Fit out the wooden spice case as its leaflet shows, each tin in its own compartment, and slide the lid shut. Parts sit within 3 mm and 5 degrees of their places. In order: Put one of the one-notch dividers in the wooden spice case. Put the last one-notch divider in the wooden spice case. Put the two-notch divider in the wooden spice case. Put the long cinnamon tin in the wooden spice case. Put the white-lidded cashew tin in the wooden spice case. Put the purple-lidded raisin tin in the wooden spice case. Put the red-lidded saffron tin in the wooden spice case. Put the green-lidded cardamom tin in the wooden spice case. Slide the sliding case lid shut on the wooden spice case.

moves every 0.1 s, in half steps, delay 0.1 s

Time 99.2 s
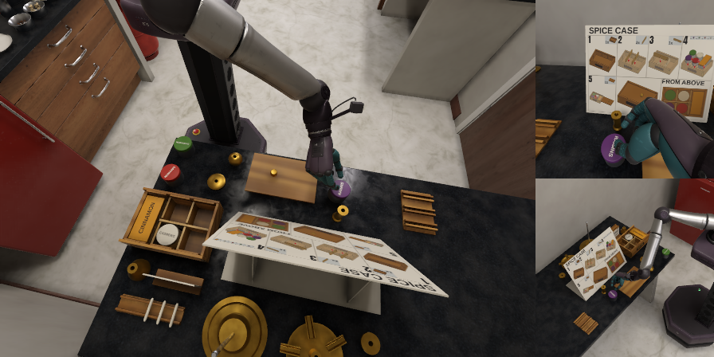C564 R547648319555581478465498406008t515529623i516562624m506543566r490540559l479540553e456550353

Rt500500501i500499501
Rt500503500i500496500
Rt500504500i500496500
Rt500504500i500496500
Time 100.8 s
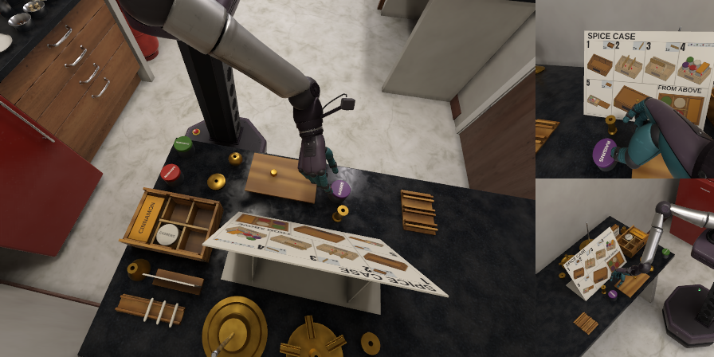C564 R549648319555581477463499407041t515508624i515585626m506543574r490540566l478539559e463553355

R538520513499514502500
R519510508
R507502504
hold
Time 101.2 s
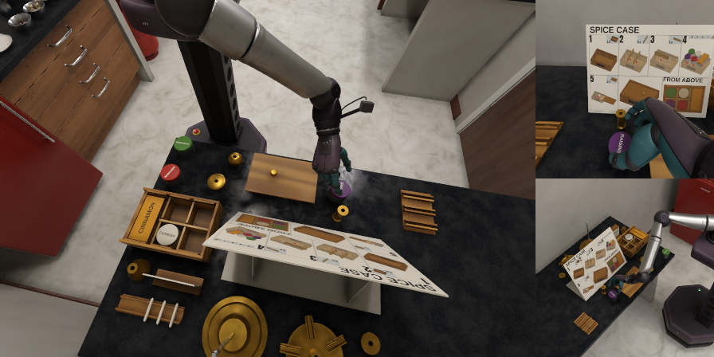C564 R556651321552581473456498410045t515506624i515587625m506543574r490540566l478539559e470557357

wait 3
R499498502
hold
hold
R499504502
R499514502
R499528502501500498500
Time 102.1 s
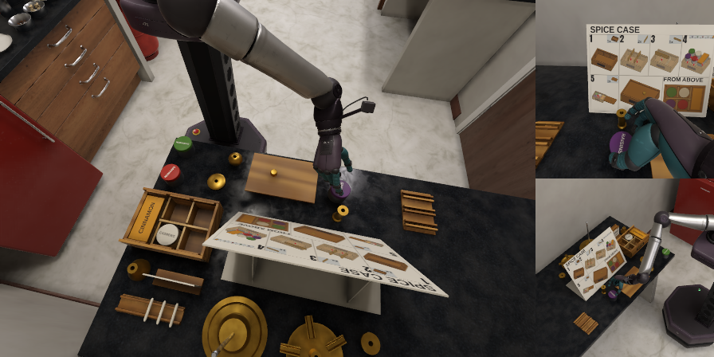C564 R556652321552581473456498410045t515506624i515587625m506543574r490540566l478539559e470558357

R498538504
R499544502
R498546504
R501538503
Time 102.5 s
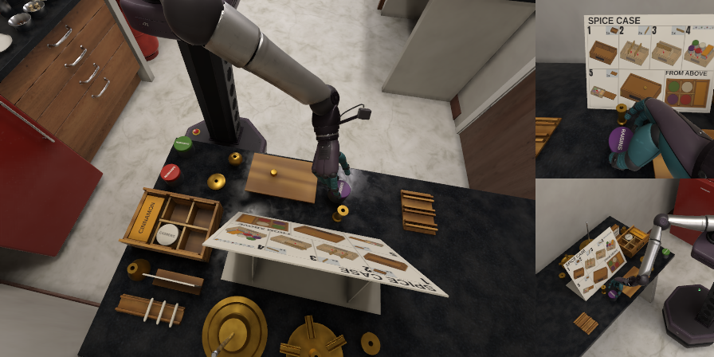C564 R556659321553581473456499410045t515506624i515587625m506543574r490540566l478539559e472564358

R499526502
R499512502
hold
hold
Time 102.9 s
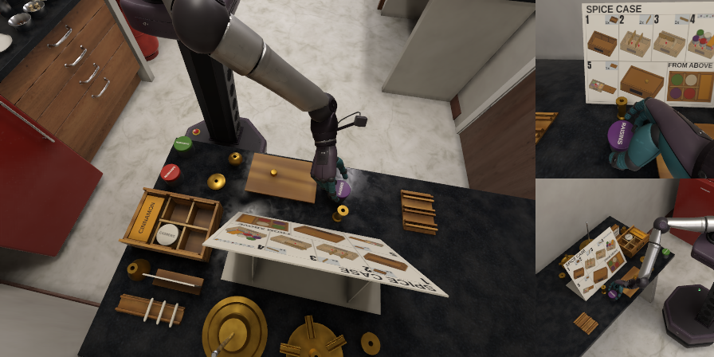C564 R557664321553581473456499410045t515506624i515587625m506543574r490540566l478539559e473566358

hold
Rt500506500i500494500
hold
Rt500506500i500494500
Rt500505500i500494500
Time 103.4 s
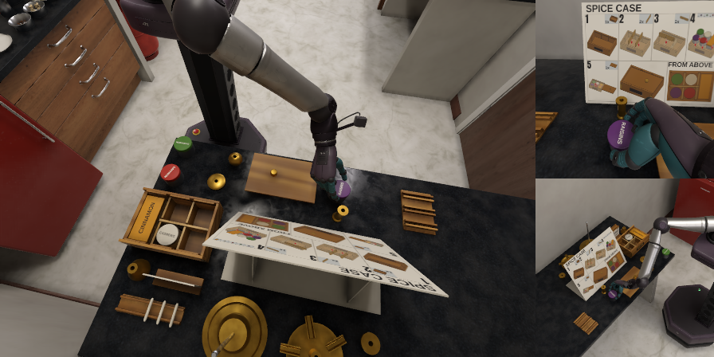C564 R556664321553581473456499410036t515511624i515582625m506543574r490540566l478539559e473566358

Ri500499500
Rt500501500i500498500
Rt500505500i501493500m500500498r500500499l501500499
Rt500509499i501488499m500500497r500500497l501500497
R499486502t500511499m500500497
R496466503t501513499i501488499m500500497r500500497l501500497
R485440499500496500500i501488499m500500497r500500497l501501497e467458485
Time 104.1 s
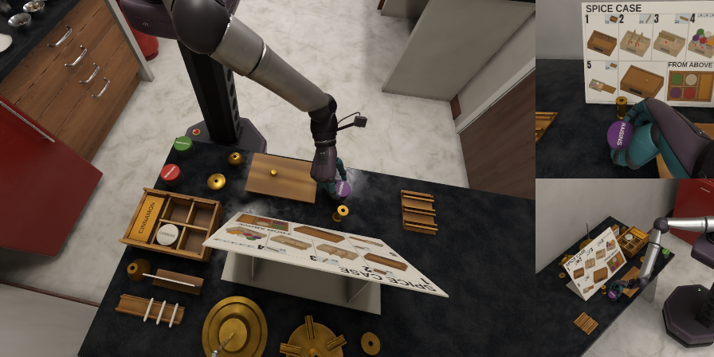C564 R557663321553581473456499410034t515512624i515580625m506544571r490540563l479539557e472565358

R463418494500488500500m500500497e442432476
R433414485500480500500m500500497r500500497l500500498e414418470
R406426477500472500500m500500497r500501497l500500498e389414471
R387448474500468500500
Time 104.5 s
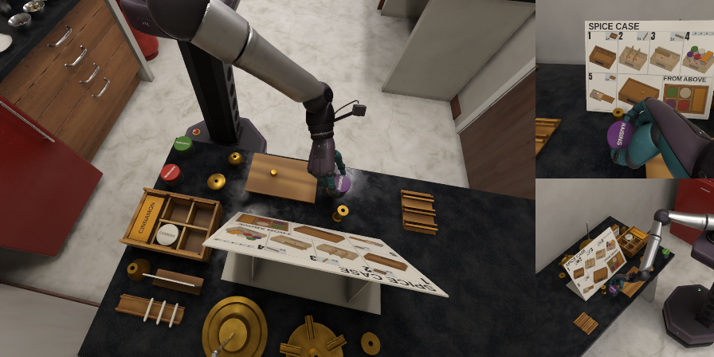C564 R549650319555581478463499407034t515512624i515580625m506544568r490540560l479539554e459552353

R378462474500464500500m500500497r500501498l500501498
R375470475500464500500
R372476473500462500500
R372480473500462500500m500501498r499501499l500501499
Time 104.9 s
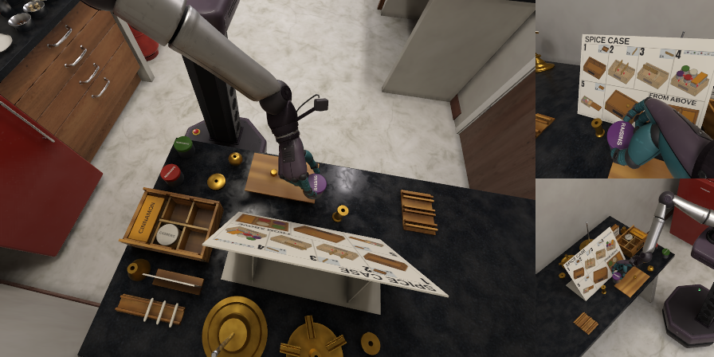C564 R528643315558581490484499401034t515512624i515580625m506544564r490541557l479540552e434541352

R372486473500462500500
R372488473500462500500
R372490473500462500500r500502499l500501500
R373490471500462500500
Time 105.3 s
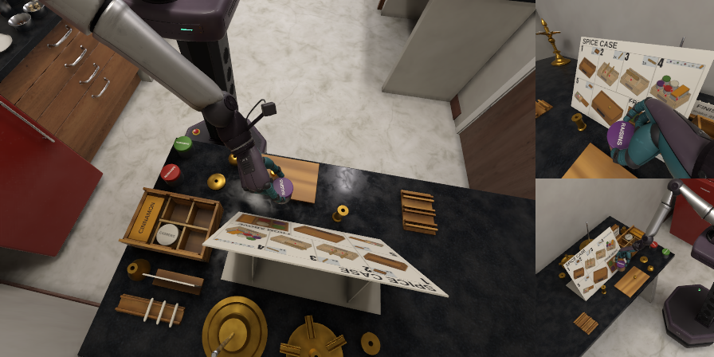C564 R506641310559581503508499400035t515512624i515580625m506545563r490542556l478541551e408538356

R373490471500464500500
R373492471500464500500
R373492471499462497500
R373498471499462497500e404562549
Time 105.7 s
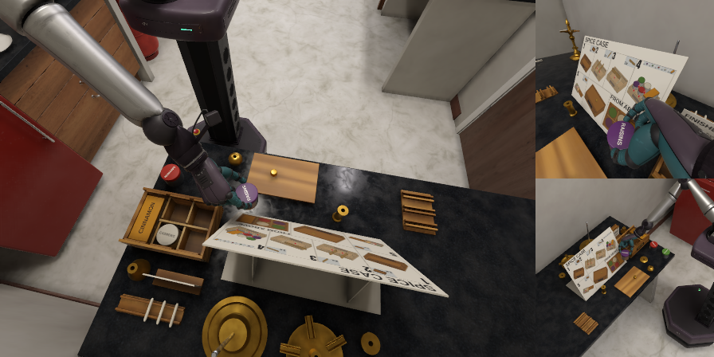C564 R483639305556581516530499405035t515512624i515580625m506545563r490543556l478542551e385545365

R375506470501462498500e429562540
R391512474500466500500
R413516481500474500500
R442512490500482500500
